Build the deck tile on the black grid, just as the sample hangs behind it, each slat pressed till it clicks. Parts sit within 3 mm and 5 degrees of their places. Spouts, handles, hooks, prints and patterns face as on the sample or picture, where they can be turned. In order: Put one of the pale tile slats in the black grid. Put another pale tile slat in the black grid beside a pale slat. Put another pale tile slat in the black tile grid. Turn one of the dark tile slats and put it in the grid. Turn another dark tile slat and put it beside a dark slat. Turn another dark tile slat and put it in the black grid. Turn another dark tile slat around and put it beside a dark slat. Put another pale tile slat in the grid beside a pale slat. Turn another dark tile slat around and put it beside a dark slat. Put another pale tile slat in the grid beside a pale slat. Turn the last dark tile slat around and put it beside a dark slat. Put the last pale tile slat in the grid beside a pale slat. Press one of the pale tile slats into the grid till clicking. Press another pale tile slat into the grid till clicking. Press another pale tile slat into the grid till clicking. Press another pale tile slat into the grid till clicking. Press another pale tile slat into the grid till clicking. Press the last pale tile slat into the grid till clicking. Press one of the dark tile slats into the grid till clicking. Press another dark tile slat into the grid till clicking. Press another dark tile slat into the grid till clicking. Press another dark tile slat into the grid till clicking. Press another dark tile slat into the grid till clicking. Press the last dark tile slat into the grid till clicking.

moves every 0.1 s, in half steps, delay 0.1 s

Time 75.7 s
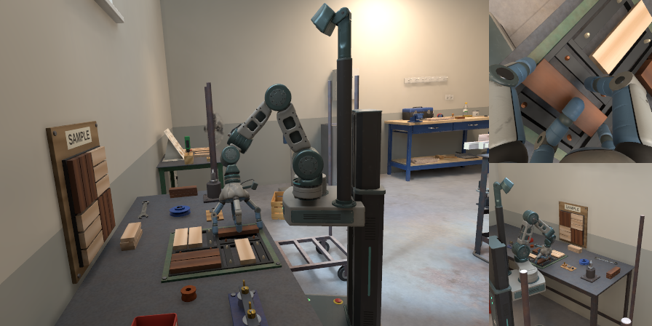C511 R488612514507592461401500484140t500421658i541500658m500579657r513500636e531500544

hold
Rt500489500m500505501
Rm500503501
Rt500488499m500503501
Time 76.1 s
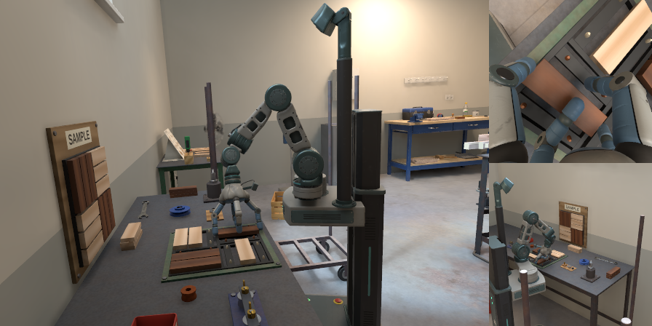C511 R488612514506592461401500483142t500419658i541500658m500580658r513500636e531500544

Rt500498500m500505500
Rt500503500
Rm500503499
Rt500503500
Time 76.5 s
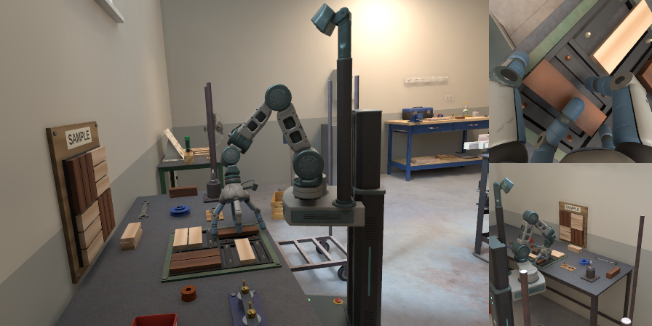C511 R488612514506592461401500483157t500410658i541500658m500586658r513500636e531500544

hold
hold
R495482504
R484462509500502500500
R462442520500508500500
